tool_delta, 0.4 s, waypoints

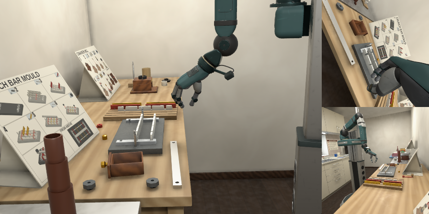R 75 286 1097, -7 92 38, -98 0 -18, 20, tips 15 30 125, 22 64 125, 4 64 125. Base. Camera 412, -1 26 97, 100 5 0

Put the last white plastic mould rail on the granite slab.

R500500500500500500501t500500500i500501500m500500500 B595506571
